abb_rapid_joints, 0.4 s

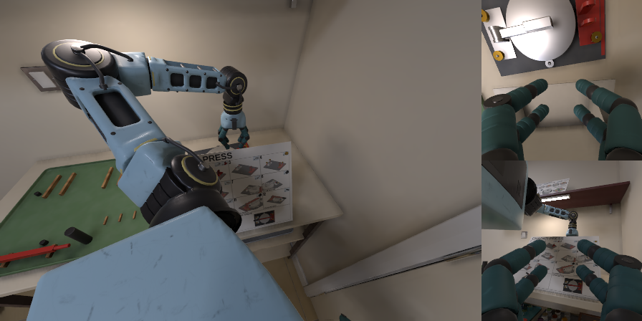R joints 54 52 -120 107 27 73 96, 244 -41 970, -7 86 51, 100 5 5, 36, tips 19 -26 131, 19 26 131, -19 26 131, -19 -27 131. L joints 46 125 -55 119 -71 77 -21, 279 508 1024, -1 1 -100, 94 -35 -1, 32, tips 19 24 131, 19 -24 131, -19 -24 131, -19 24 131. Torso joints 712. Base. Head 63 46. Camera 88 73 1414, 32 62 -72, 89 -45 0
T_ROB_R: MoveAbsJ [53.6,52.3,-119.9,106.9,27.2,73.2,96.1], vmax, fine, tool0;
T_ROB_R: g_MoveTo 36.3;
T_ROB_R: Set_thumb [18.7,-26.3,131.1];
T_ROB_R: Set_index [18.6,26.3,130.8];
T_ROB_R: Set_middle [-18.6,26.5,130.8];
T_ROB_R: Set_ring [-18.6,-27.1,130.8];
T_ROB_L: MoveAbsJ [45.8,125.0,-54.6,118.9,-71.1,76.6,-20.8], vmax, fine, tool0;
T_ROB_L: g_MoveTo 32.4;
T_ROB_L: Set_thumb [18.7,24.1,131.0];
T_ROB_L: Set_index [18.6,-24.5,130.9];
T_ROB_L: Set_middle [-18.6,-24.5,130.9];
T_ROB_L: Set_ring [-18.6,23.9,131.3];
Set_torso [712.0];
Set_base [0.0,0.0,0.0];
Set_head [63.1,45.7];

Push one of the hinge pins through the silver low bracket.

T_ROB_R: MoveAbsJ [53.6,52.4,-119.9,107.0,27.2,73.2,96.1], vmax, fine, tool0;
T_ROB_R: g_MoveTo 36.7;
T_ROB_R: Set_thumb [18.7,-26.2,131.1];
T_ROB_R: Set_index [18.6,26.3,130.7];
T_ROB_R: Set_middle [-18.6,26.4,130.9];
T_ROB_R: Set_ring [-18.6,-27.2,130.8];
T_ROB_L: MoveAbsJ [39.8,129.9,-59.6,123.9,-86.9,67.4,10.0], vmax, fine, tool0;
T_ROB_L: Set_index [18.6,-24.3,130.9];
T_ROB_L: Set_middle [-18.6,-25.1,130.9];
T_ROB_L: Set_ring [-18.6,23.7,131.3];
